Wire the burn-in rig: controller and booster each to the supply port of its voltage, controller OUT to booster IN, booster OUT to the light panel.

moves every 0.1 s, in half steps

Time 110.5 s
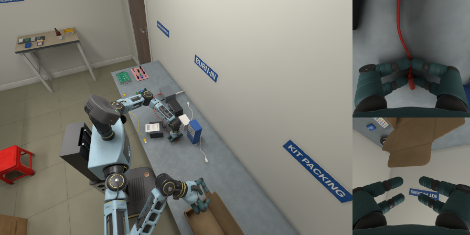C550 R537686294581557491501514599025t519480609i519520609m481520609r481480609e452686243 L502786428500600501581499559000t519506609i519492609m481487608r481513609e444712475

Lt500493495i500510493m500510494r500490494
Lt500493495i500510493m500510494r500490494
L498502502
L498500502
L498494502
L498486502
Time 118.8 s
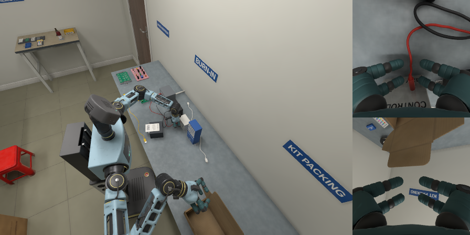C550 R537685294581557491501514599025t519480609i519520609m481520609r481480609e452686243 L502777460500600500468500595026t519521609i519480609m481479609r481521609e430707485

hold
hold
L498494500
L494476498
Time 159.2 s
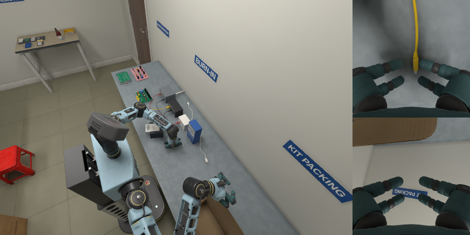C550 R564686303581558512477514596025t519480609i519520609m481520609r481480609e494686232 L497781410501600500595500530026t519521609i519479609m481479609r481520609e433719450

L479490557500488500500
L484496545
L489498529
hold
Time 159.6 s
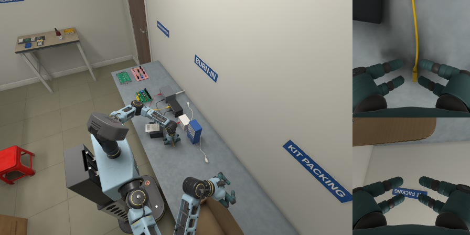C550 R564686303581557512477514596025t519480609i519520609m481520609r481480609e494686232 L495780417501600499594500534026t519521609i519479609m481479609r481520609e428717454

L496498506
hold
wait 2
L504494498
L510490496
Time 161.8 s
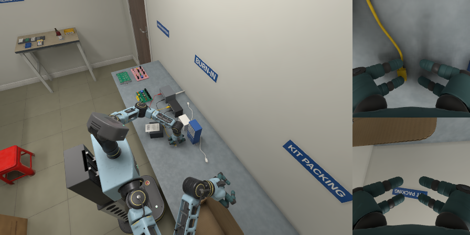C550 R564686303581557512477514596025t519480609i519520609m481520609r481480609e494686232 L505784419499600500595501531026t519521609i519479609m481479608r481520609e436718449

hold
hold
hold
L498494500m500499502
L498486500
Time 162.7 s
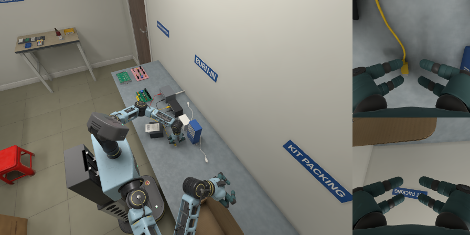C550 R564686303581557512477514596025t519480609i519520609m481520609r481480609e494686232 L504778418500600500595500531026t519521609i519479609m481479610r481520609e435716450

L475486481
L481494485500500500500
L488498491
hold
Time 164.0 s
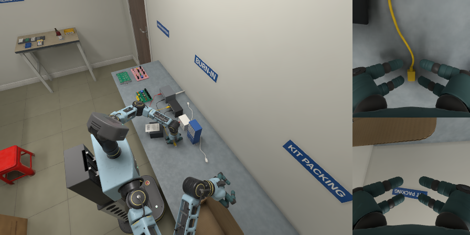C550 R564686303581557512477514596025t519480609i519520609m481520609r481480609e494686232 L499782420500600500593500537026t519521609i519479609m481479609r481520609e431717452

L494536506
L496526502
L498516500
hold
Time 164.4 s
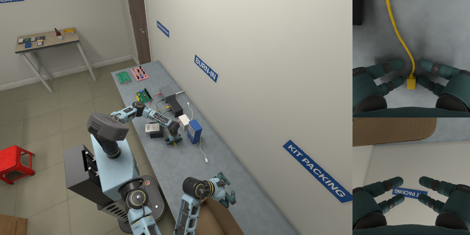C550 R564685303581557512477514596025t519480609i519520609m481520609r481480609e494686232 L499786420500600500592500538025t519521609i519479609m481480608r481520609e430719452

hold
Li500500501r500501501
Lm500499501
Lt500500501
Lt500496501i500504501m500504501r500496501
hold
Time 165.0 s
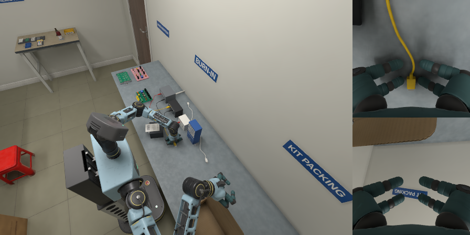C550 R564686303581557512477514596025t519480609i519520609m481520609r481480609e494686232 L499786420500600500592500538024t519520609i519480608m481480608r481520609e430719452

Lt500495501i500504501r500496501
Lt500495501i500504501m500504501r500496501
Li500504501m500504501r500496501
Lt500495501i500504501m500504501r500496501
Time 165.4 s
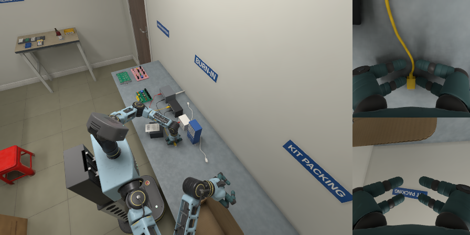C550 R564686303581557512477514596025t519480609i519520609m481520609r481480609e494686232 L500786420500600500592500538013t519514609i519485609m481484609r481515609e431719452

Lt500495500i500505500m500499500r500501500
L496508500t500495500i500505500
Lt500495500i500505500
Lt500496501i500504501m500499501
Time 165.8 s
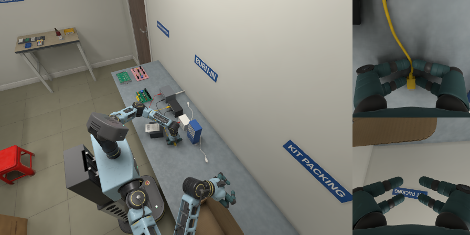C550 R564686303581557512477514596025t519480609i519520609m481520609r481480609e494686232 L499786420500600500592500538001t519508608i519490608m481484608r481515608e430719452

Lt500496501i500504501
Lt500496501i500504501
Lt500501500i500505500
Lt500498498i500504497m500504498r500496498
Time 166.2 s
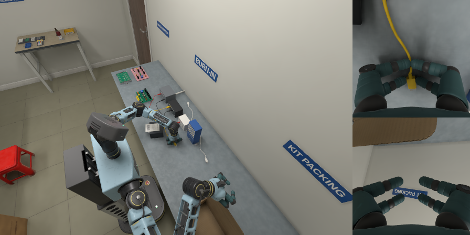C550 R564686303581557512477514596025t519480609i519520609m481520609r481480609e494686232 L499786420500600500592500538000t519506609i519492609m481484609r481516609e431719452

Lt500495496i500507495m500508496r500492496
Lt500492495i500510493m500511494r500489494
Lm500510494
L498504500t500494496
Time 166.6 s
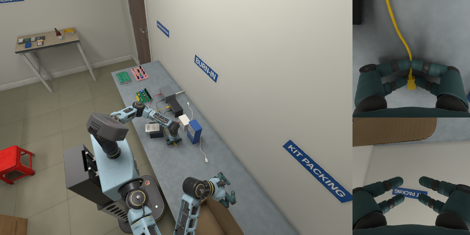C550 R564686303581557512477514596025t519480609i519520609m481520609r481480609e494686232 L499786420500600500592500538000t519505608i519493608m481486608r481514608e431719452

L498500500
L498496500
L498488500
L498476500
L498462500i500509493
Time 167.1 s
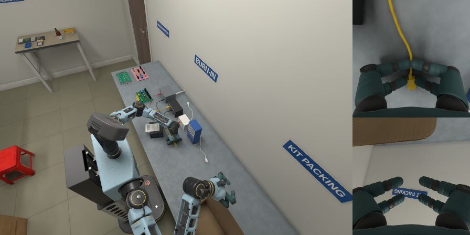C550 R564686303581558512477514596025t519480609i519520609m481520609r481480609e494686232 L499785420500600500592500538000t519506608i519493609m481486608r481514608e430718452

L496448500
L496442500
L498442500
L498456502
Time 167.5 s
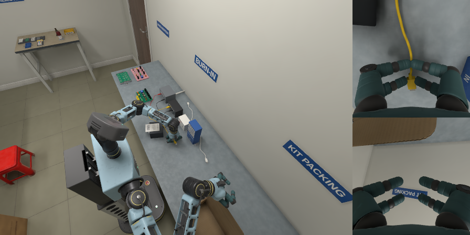C550 R564685303581557512477514596025t519480609i519520609m481520609r481480609e494686232 L499776420500600500592500538000t519506608i519493608m481486608r481514608e430715453

L498474500
L498488500
hold
hold
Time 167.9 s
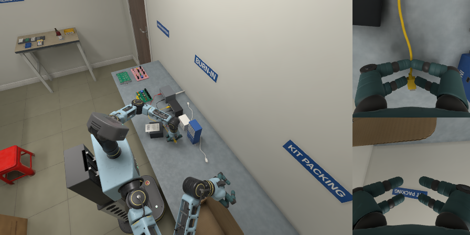C550 R564686303581558512477514596025t519480609i519520609m481520609r481480609e494686232 L499773420500600500592500538000t519506608i519493608m481486608r481514608e430714454

hold
L516498499500498500500
L530496499500494500500
L536496496500472498500
L530496493500450498500
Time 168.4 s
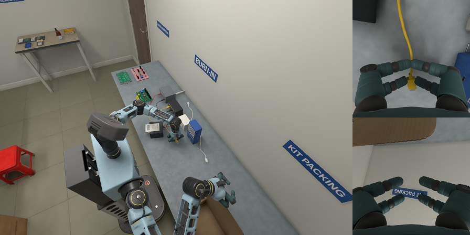C550 R564686303581557511477514596025t519480609i519520609m481520609r481480609e494686232 L503773420500600500591500542000t519506608i519493608m481486608r481514608e433715452

L520498493500430498500
L514500491500422498500e516504489
L510500492500418498500
L512500491500418498500
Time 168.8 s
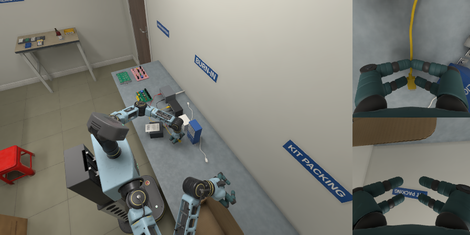C550 R564685303581557512477514596025t519480609i519520609m481520609r481480609e494686232 L506773419501600500567500574000t519506608i519493608m481486608r481514608e436716450

L512502491500418498500
L512502491500418498500
L512504489500418498500
L514504489500418498500
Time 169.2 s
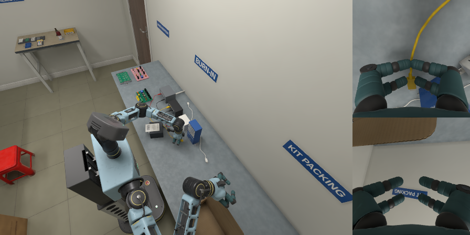C550 R564686303581558512477514596025t519480609i519520609m481520609r481480609e494686232 L508773417501600500527499596000t519505608i519493608m481486608r481514608e438718448

L516506491500416498500
L520506493500418498500
L524510497500426498500
L526512501500438498500
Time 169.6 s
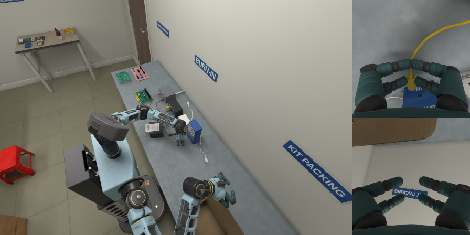C550 R564686303581558512477514596025t519480609i519520609m481520609r481480609e494686232 L512774416501600501483499598000t519505608i519493608m481486608r481514608e440720445

L528514507500458498500
L527516511
L518512509
hold
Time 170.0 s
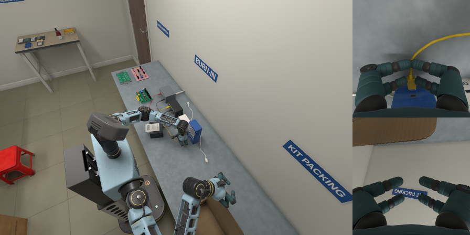C550 R564686303581558512477514596025t519480609i519520609m481520609r481480609e494686232 L516777417502600501465499594000t519505608i519493608m481486608r481514608e443721443

hold
hold
L498498500
hold
L504498502500498500500t500492494i500512490m500512492r500488492
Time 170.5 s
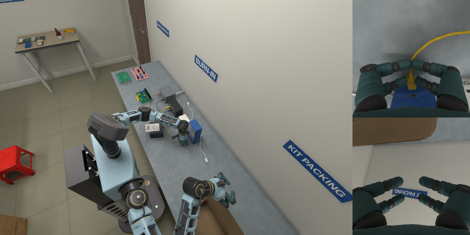C550 R564686303581558512477514596025t519480609i519520609m481520609r481480609e494686232 L517777417502600501465499594000t519505608i519493608m481486608r481514608e443721442

L512498505
L518498507m500513491r500488491
L518498509
L514500509
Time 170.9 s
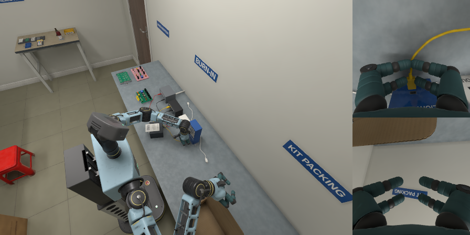C550 R564686303581558512477514596025t519480609i519520609m481520609r481480609e494686232 L520777418502600501464499593000t519505608i519493608m481486608r481513608e445721441

L512498507
L508498508
L508498506
L506500506
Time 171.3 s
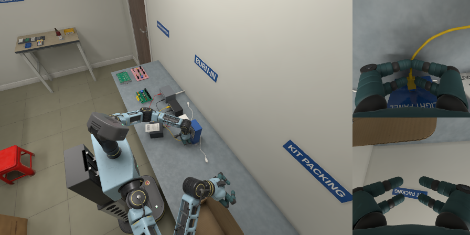C550 R564686303581558512477514596025t519480609i519520609m481520609r481480609e494686232 L521777419502600501464499593000t519505608i519493608m481486608r481513608e447720440

L508500506
L508498506
L510498508
L510498508
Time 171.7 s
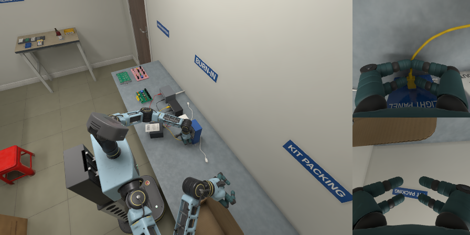C550 R564685303581557512477514596025t519480609i519520609m481520609r481480609e494686232 L523777420502600501464499593000t519505608i519493608m481486608r481513608e448720439

L510498510
L510498510
hold
L506500506
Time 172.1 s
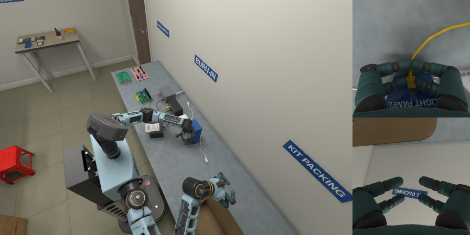C550 R564686303581557512477514596025t519480609i519520609m481520609r481480609e494686232 L524777421502600501464499593000t519505608i519493608m481486608r481513608e448719439

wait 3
L504498506
hold
hold
L502500504
L498500500
L496500498
